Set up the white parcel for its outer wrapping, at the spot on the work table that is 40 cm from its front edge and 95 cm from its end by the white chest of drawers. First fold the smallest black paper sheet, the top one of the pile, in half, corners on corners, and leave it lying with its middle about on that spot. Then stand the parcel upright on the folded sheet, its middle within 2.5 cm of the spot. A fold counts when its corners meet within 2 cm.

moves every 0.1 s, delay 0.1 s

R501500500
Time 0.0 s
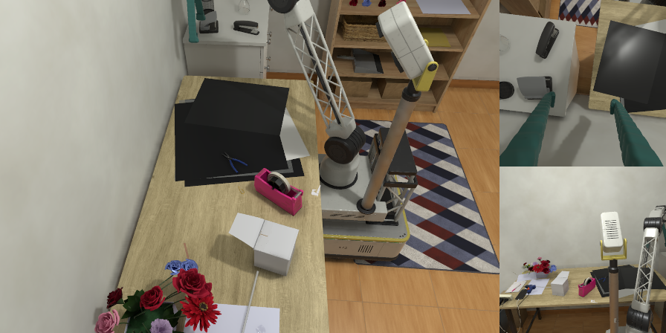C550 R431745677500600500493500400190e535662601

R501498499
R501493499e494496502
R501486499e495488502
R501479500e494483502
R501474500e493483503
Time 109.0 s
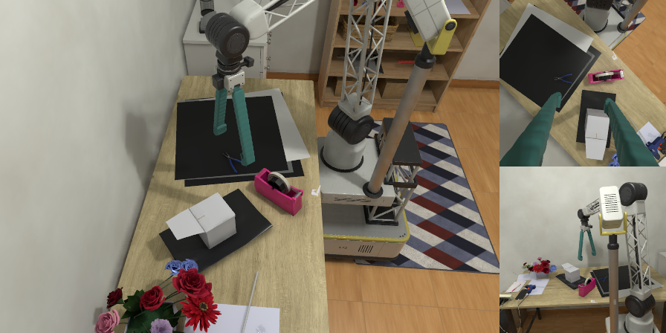C550 R483736469500600501558500418150e591605536

hold
hold
hold
hold
hold
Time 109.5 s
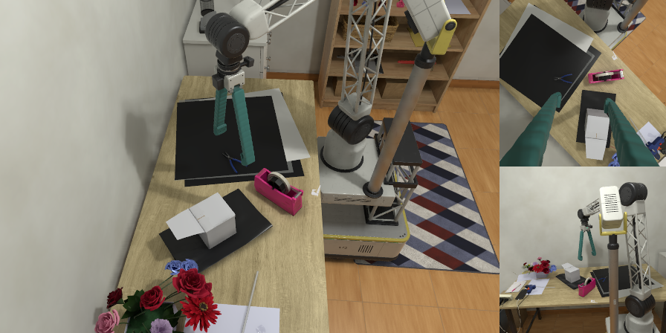C550 R483736469500600501558500418150e591605536

done
